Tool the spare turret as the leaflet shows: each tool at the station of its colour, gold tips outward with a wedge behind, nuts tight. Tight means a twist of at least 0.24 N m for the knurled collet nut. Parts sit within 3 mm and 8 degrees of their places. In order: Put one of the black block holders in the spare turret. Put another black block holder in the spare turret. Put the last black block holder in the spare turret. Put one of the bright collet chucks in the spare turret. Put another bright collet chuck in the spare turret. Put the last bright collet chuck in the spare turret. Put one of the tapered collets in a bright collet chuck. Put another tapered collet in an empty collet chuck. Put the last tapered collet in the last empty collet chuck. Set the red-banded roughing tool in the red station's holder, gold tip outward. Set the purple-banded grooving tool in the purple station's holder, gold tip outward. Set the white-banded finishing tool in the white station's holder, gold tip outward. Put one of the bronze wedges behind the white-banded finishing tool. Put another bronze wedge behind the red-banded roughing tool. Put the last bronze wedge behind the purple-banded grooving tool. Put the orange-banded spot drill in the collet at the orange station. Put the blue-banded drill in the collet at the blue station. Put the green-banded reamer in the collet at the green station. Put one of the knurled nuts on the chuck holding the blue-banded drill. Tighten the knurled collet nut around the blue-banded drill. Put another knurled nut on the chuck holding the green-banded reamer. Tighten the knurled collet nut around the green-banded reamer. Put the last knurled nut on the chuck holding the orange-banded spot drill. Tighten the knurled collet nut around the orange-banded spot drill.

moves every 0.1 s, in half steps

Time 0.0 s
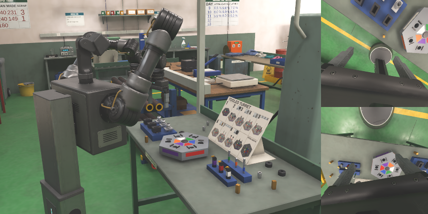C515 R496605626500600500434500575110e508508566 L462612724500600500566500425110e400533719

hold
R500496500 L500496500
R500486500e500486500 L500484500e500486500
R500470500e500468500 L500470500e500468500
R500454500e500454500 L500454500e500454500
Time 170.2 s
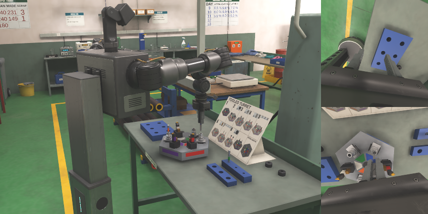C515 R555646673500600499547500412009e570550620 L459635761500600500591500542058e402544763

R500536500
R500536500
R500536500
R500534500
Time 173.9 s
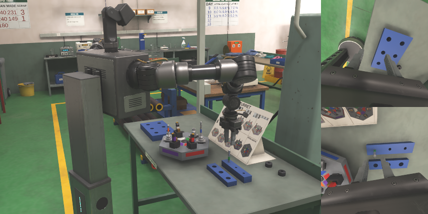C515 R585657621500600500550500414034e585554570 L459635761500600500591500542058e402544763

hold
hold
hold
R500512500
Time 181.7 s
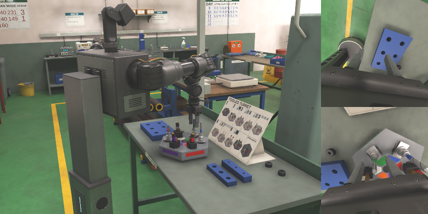C515 R548657695500600500543500410059e554558641 L459635761500600500591500542058e402544763

R502418494
R511418474500510500500
R526430446499520502500
R539456416498532504500
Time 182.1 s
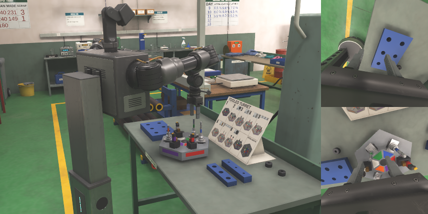C515 R549643692500600500539500408059e559548634 L459635761500600500591500542058e402544763

R548476401498536504500
R551492393498540504500
R552496392499540502500e562496398
R549498393499540502500e554494397
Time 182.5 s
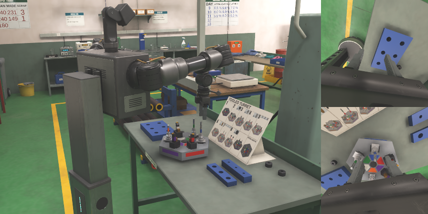C515 R559638671498600500512500401059e573546615 L459635761500600500591500542058e402544763

R547496396498540504500
R548496394498542504500
R548496394498540504500
R549496393501540503500
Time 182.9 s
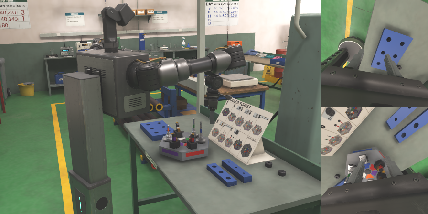C515 R569638651497600501485500401059e581546594 L459635761500600500591500542058e402544763

R551496393501540503500
R549496393501540503500
R548496394499540502500e506498385
R547496396499540502500
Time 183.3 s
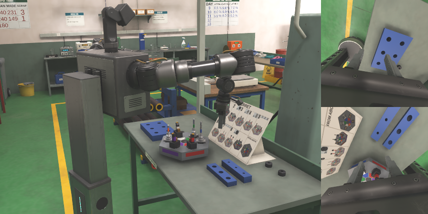C515 R578637630495600503458501409059e584547571 L459635761500600500591500542058e402544763

R548496399501540503500
R546496404501538503500
R542498414501532503500
R531498433499524502500
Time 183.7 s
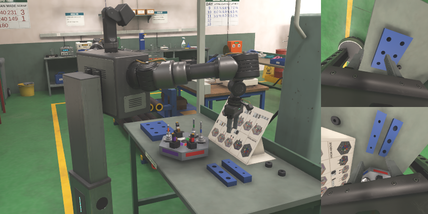C515 R586636613495600505439500421059e582549551 L459635761500600500591500542058e402544763

R522498455500518500500
R511498474500510500500
hold
hold
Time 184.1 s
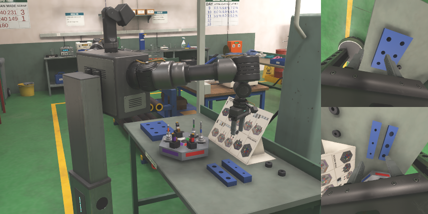C515 R590636605494600506431500428059e581550544 L459635761500600500591500542058e402544763

hold
hold
B500500501
B502500509
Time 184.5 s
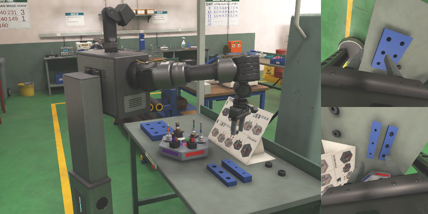C515 R590636605494600506431500428059e581550544 L459635761500600500591500542058e402544763

B506500525
R500500504 B511500542
L497504507 B514501553
R500500511 B515501561
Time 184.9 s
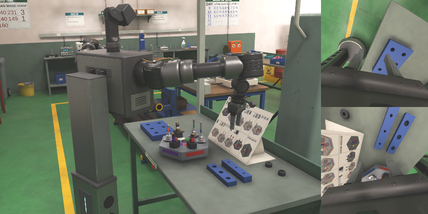C515 R593636630494600505442500419059e590550565 L440635766500600500584500554058e387544761

L497502503 B516501564
R498498499 B516501562
B514501557
B510500544
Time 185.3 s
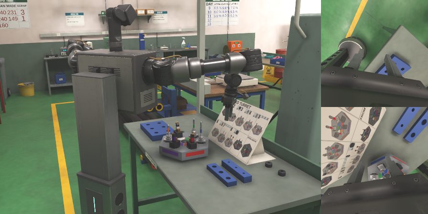C515 R591636663493600503457500410059e600550599 L417635769500600500573500568058e364544754

B506500531
R502500494 L503498497
R501500492 L503498497
hold
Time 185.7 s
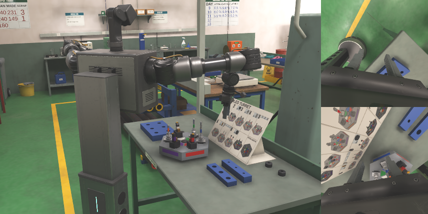C515 R590636668493600503460500408059e602550608 L413635769500600500571500570058e359544752

hold
R499498502500502500500
hold
hold
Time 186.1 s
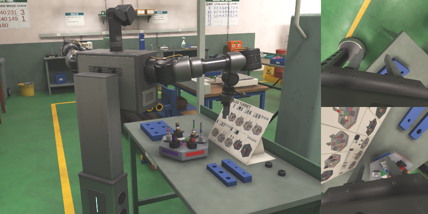C515 R589636668493600503460500409059e602550609 L412635769500600500571500571058e358544751

hold
hold
hold
hold
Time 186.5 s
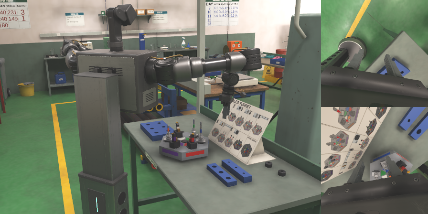C515 R589636668493600503460500408059e602550609 L412635769500600500571500571058e358544751

R515494485500508500500e501486478
R536488468500518500500e501484459
R560480443501528503500e501490428
R576476426501536503500
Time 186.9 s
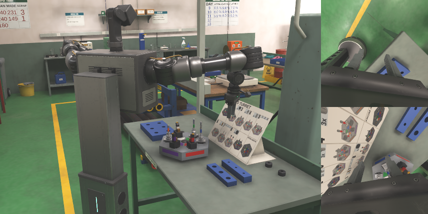C515 R597633661492600504448500414059e602548602 L412635769500600500571500571058e358544751

R587472416501542503500
R590472415502542501500
R588472418502542501500
R588472418502542501500
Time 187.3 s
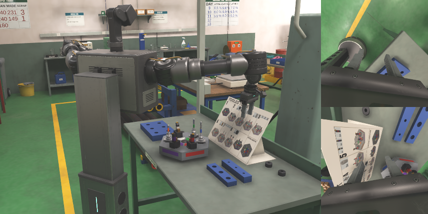C515 R614628645493599508426500433059e601550585 L412635769500600500571500571058e358544751

R588478418501542503500e488502447
R590488419502542501500e489496456
R590510419500542500500
R580536426500538500500
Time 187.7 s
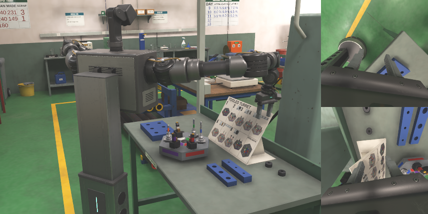C515 R631627629494599512410500456059e598551575 L412635769500600500571500571058e358544751

R559570445500526500500
R536598468501516498500
R516616487
R503622497e506536520
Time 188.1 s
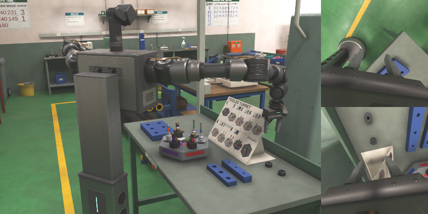C515 R638643623495599513406500465059e599556575 L412635769500600500571500571058e358544751

R499624502e510542528
R499624502e509546534
R499612502
R498596504
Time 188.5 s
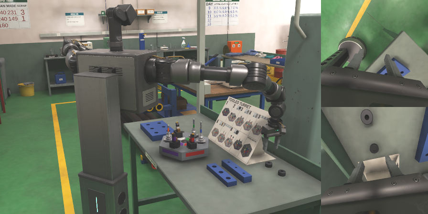C515 R638668623495599512406500465059e600564581 L412635769500600500571500571058e358544751

R497572503
R497548501500500500500
R499524502
hold
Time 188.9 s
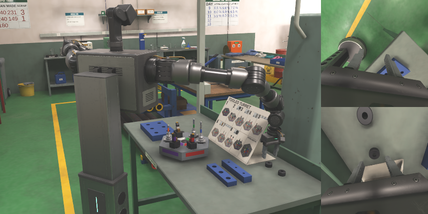C515 R638677623495599512406500465059e601569586 L412635769500600500571500571058e358544751

hold
hold
R499508497
R500518496
R501526494
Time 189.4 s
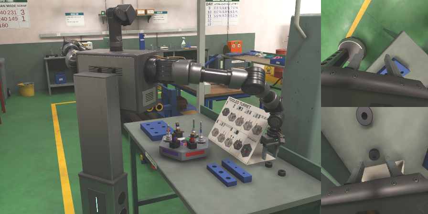C515 R638679623495599512406500465059e601570586 L412635769500600500571500571058e358544751

R501528494
R499530497
R498534499
R498532504
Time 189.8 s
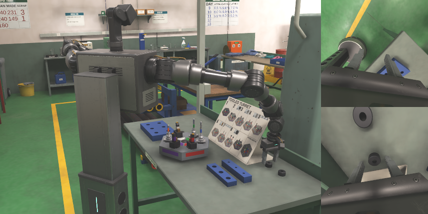C515 R638685622495599512406500465059e601573589 L412635769500600500571500571058e358544751

R498526504
R499514502
hold
hold
hold
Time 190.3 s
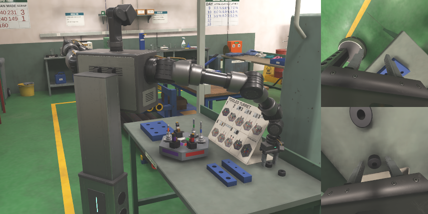C515 R638688623495599512406500465059e601575590 L412635769500600500571500571058e358544751

R500500500501500498460
R500500500501500498460
R500500500500500500460
hold
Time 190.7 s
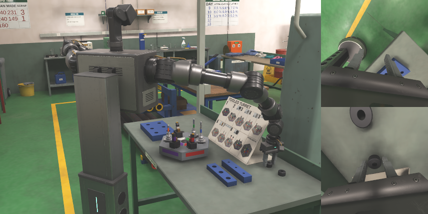C515 R638688623496599512406500465036e600575590 L412635769500600500571500571058e358544751

R499500502500500500460
R499500502500500500490
R500486500500500500490
R500464500500500500490
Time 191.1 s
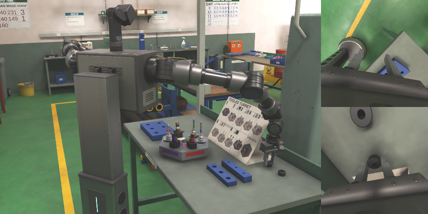C515 R638686623496599512406500465035e601575590 L412635769500600500571500571058e358544751

R500432500
R498402499
R498382499
R498376499e495448452
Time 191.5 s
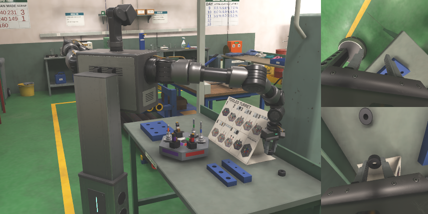C515 R638668623496599513406501465034e600566581 L412635769500600500571500571058e358544751

R498376499e494452458
R500376500
R497374501499498502500
R494374504499494502500
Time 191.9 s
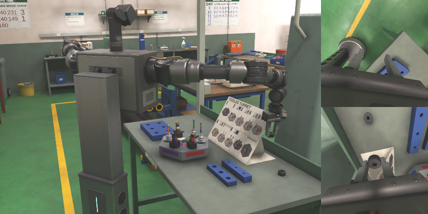C515 R637644623496599513407501464034e598559574 L412635769500600500571500571058e358544751

R483390510499484502500
R467418521498472499500
R455444528498462499500e499468506 Le498500499
R445456535500450500500e500460511
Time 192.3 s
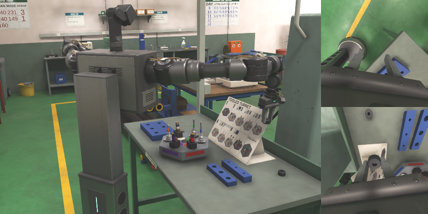C515 R631629627494599511415501447034e598555572 L412635769500600500571500571058e358544751

R431464542499436502500e502458516
R416478548499424502500e504468526
R410492552499418502500e506474531
R409500554500416500500e507476540
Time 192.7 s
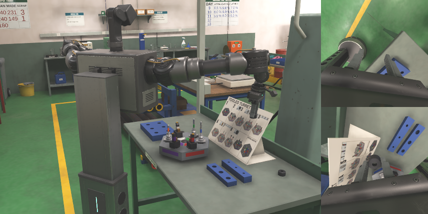C515 R617625635490599507445500416034e598548577 L412635769500600500571500571058e358544751

R408506556500416500500
R408508556499416502500
R410508557499418502500
R411508555501418503500
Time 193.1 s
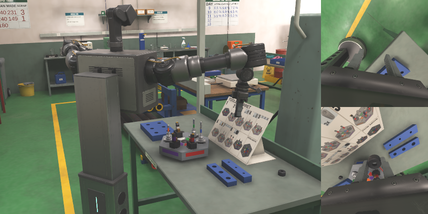C515 R600626645488599499498499400034e600543587 L412635769500600500571500571058e358544751

R411510555502418501500e502470581
R411510555501416503500e498466591
R412508556500418500500
R410510557499418502500
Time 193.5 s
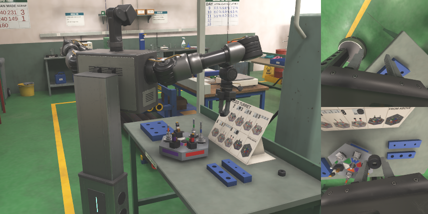C515 R581628657491599492557499418034e600536605 L412635769500600500571500571058e358544751

R412508558500418500500
R414510556499418502500
R415510555502418501500
R419516552501422503500e459488613
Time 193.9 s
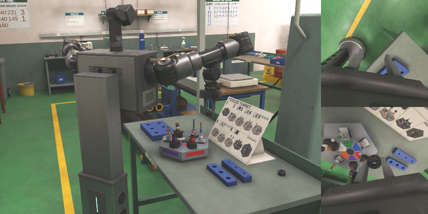C515 R566630666495599488589499455034e595534627 L412635769500600500571500571058e358544751

R428524545500432500500e462498601
R445532535500448500500e469510582
R469534521502470501500e484520547
R491530507
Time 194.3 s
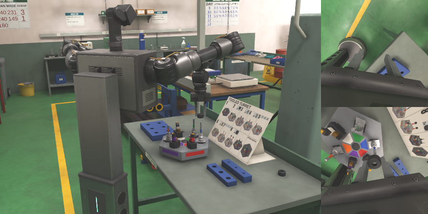C515 R555637674500599487600499491034e589534643 L412635769500600500571500571058e358544751

R501518498
R502506496500500500500
R500498500
hold
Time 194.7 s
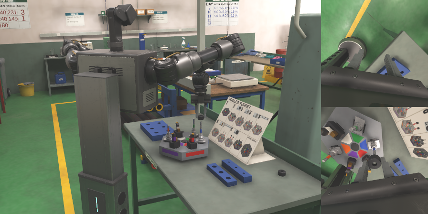C515 R555638673500599487600499491034e589536644 L412635769500600500571500571058e358544751

R499498502
R502506496
R505516493499500502500
R503530493
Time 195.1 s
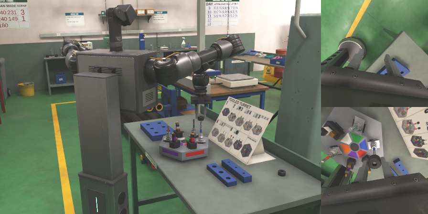C515 R555640673499599487600500491034e589537644 L412635769500600500571500571058e358544751

R502540496
R500548500e508552506
R499550502e509558504
R500550500e503550508
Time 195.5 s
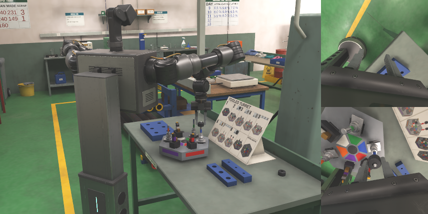C515 R555648673499599486600500491034e591546645 L412635769500600500571500571058e358544751

R503548499
R501548498
R500550500e499546506
R498544499e505552498
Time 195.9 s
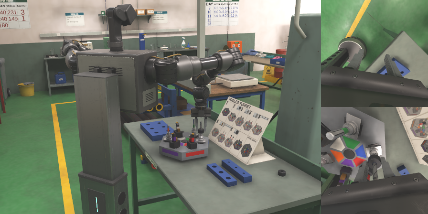C515 R556659673499599487600500491034e591554647 L412635769500600500571500571058e358544751

R500536500
R500524500
hold
hold
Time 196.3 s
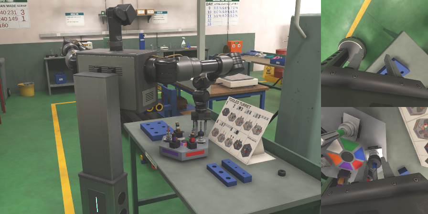C515 R556663673499599487600500491035e591559646 L412635769500600500571500571058e358544751

hold
hold
R498504499500542500500
R498504499500584500500
R498504499500610500500
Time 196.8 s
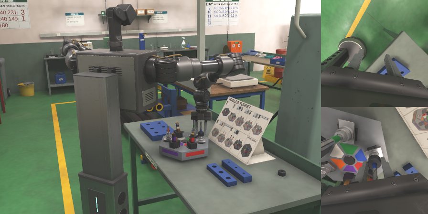C515 R556663673496599487594500467034e592561644 L412635769500600500571500571058e358544751

R498504499500612500500
R498504499500612500500e517514461
R498504499500614500500
R498504499500612500500
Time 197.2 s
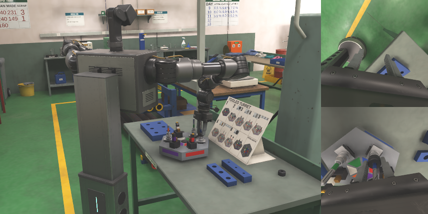C515 R556663673488599494547500412034e596563636 L412635769500600500571500571058e358544751

R498504499500614500500
R498504499500612500500
R498504499500614500500e508510471
R498504499500612500500
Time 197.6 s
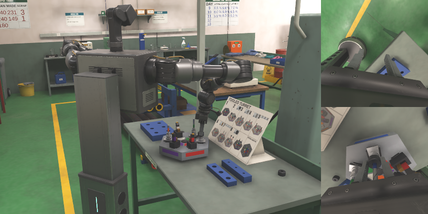C515 R556663673488599503474500403034e598566629 L412635769500600500571500571058e358544751

R498504499500612500500
R500504500500612500500
R500504500500612500500
R500504500500612500500e496508509
